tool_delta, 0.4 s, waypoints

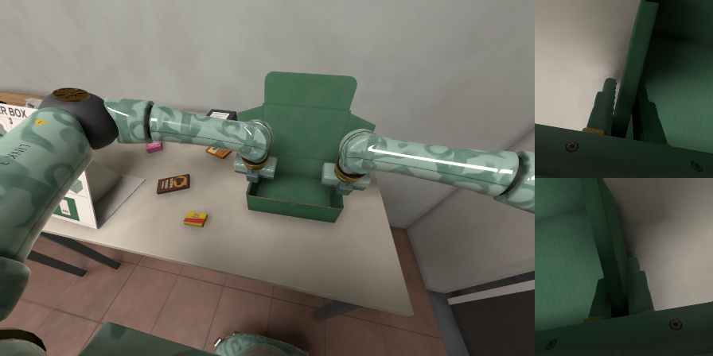R 204 435 338, 5 97 25, 99 -1 -17, 9. L -35 436 384, -3 96 27, 98 8 -17, 18. Base. Head 12 48. Camera 466, 0 74 67, 100 0 0

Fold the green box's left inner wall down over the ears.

R498497504500499500495 L500498502491500497488 B500500500
